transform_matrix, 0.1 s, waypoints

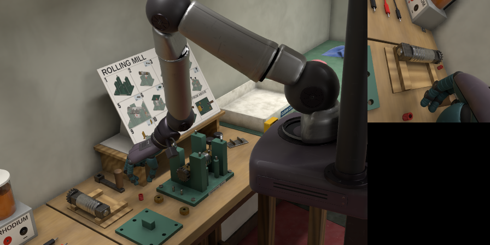R 540 11 77, 15 -15 -98, 84 55 5, 23, tips 15 28 124, 24 66 126, 6 66 125, -10 40 66, -22 39 59. Camera -195 950 798, 48 -77 -42, -86 -50 -6
matrix: -0.526 0.837 0.152 0.540 0.824 0.546 -0.151 0.011 -0.209 0.046 -0.977 0.077; gripper: 0.023; thumb: 0.015 0.028 0.124; index: 0.024 0.066 0.126; middle: 0.006 0.066 0.125; ring: -0.010 0.040 0.066; little: -0.022 0.039 0.059

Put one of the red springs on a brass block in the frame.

matrix: -0.571 0.813 0.112 0.553 0.799 0.582 -0.152 0.015 -0.189 0.002 -0.982 0.052; gripper: 0.024; thumb: 0.015 0.028 0.125; middle: 0.007 0.066 0.125
